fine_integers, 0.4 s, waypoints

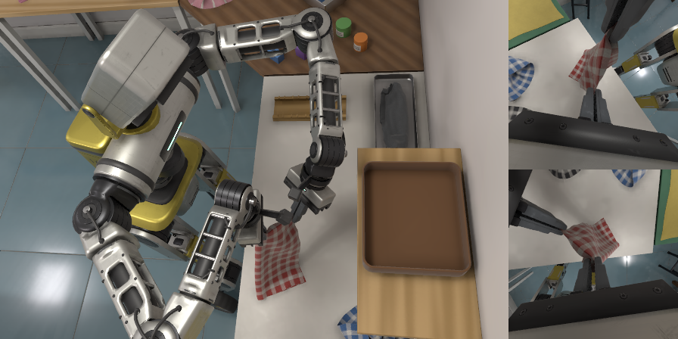R 324 -104 247, 8 3 -100, 34 -94 0, 8. L 377 -27 201, -28 -46 -84, -86 51 0, 2. Base. Camera 592 -376 1222, -30 38 -88, 92 34 -17
32407,-10426,24694,-30747,-5365,-1266,794,37651,-2699,20058,12923,-22832,3764,229,0,0,0

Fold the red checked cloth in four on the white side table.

32516,-10427,25650,-31120,-2957,-1163,413,37732,-3082,20368,13694,-21831,4629,71,0,3,0
